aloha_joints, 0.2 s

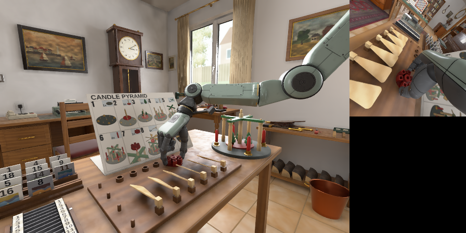R joints -46 30 60 34 -74 -67, 427 528 31, 0 0 -100, -31 95 0, 36, tips 20 19 149, 20 96 150, 8 52 88, -13 48 78. Torso joints 670. Camera -105 724 273, 92 -35 -16, -35 -94 -1
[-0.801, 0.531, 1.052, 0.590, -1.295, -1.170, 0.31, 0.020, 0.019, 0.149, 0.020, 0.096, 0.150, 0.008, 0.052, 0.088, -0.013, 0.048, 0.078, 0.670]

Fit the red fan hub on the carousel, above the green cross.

[-0.801, 0.530, 1.055, 0.590, -1.297, -1.169, 0.17, 0.021, 0.034, 0.147, 0.022, 0.081, 0.148, 0.008, 0.052, 0.084, -0.013, 0.048, 0.075, 0.670]
